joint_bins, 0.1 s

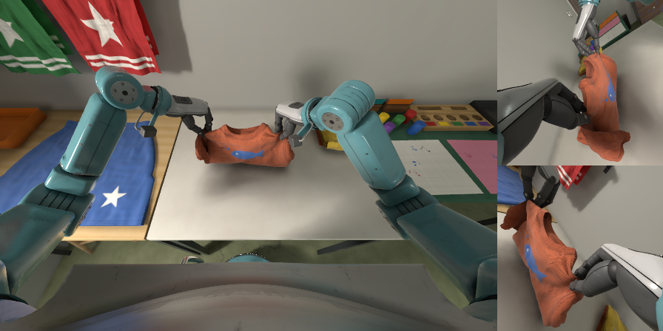R joints 43 24 -35 124 29 -91 26, 490 -97 978, 13 6 -99, 89 42 14, 0, tips 16 36 125, 21 50 126, 8 51 126. L joints 45 32 -27 111 64 -81 -13, 498 130 977, 8 -12 -99, -53 84 -14, 0, tips 16 -38 125, 22 -51 125, 4 -47 126. Torso joints 304. Base. Head 0 57. Camera 139 0 1345, 54 0 -84, 0 -100 0

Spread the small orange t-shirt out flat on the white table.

127 128 127 129 127 128 129 0 128 128 128 128 128 128 128 128 128 126 129 129 130 127 129 130 0 128 128 128 128 128 128 128 128 128 128 128 128 128 128 128
